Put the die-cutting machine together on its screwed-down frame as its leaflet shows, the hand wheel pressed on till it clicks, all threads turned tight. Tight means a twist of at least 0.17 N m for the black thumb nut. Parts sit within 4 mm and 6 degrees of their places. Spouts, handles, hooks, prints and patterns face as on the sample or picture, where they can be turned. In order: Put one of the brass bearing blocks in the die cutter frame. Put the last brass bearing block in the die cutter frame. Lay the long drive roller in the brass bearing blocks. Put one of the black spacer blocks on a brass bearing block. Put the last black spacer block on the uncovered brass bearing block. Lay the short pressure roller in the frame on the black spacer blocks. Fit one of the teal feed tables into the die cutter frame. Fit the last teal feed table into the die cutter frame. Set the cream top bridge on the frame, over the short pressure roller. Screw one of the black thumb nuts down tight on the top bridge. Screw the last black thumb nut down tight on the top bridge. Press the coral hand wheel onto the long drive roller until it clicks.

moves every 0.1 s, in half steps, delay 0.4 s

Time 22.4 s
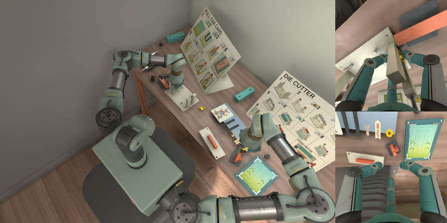C561 R582730331500600500509500400045t500469646i527515647m474515647e600666263 L507769442498600500441498581016t500534645i506500645m492500645e439698432

Lt500511501i523484502m479483502
Lt500506501i520485502m482485502
Lt500498500i511490501m490491501
Lt500495501i509491502m495495501
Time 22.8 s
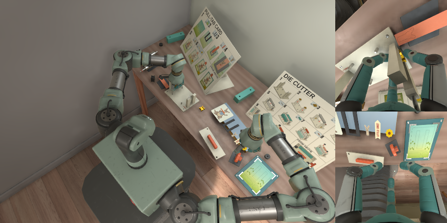C561 R582730331500600500509500400045t500469646i527515647m474515647e600666263 L507769442497600500441498581024t500539645i509500644m489500644e439699432

Lt500494501i510491502m495496501
Lt500493500i511491502m494496501
Lt500493500i513490502
Lt500494500i513490503m494498501
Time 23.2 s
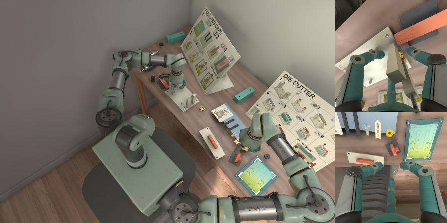C561 R582730331500600500509500400045t500469646i527515647m474515647e600666263 L507768442498600500441498581054t500547646i524488645m473485646e439698432

Li514490503
Li515490503m494500501
Li516490503
L497500495i517491502m494500500
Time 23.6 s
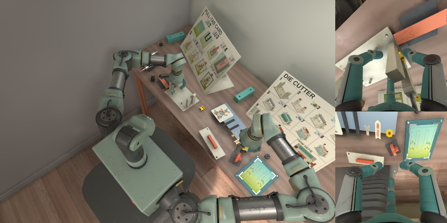C561 R582730331500600500509500400045t500469646i527515647m474515647e600666263 L507768442498600500441498581053t500539647i526485645m471481646e439698432

L497492495i518493502m493500500
L495478496i519493502m493501500
L494454494i519493502m493501501
L494428494t500499499i519494502m494502501
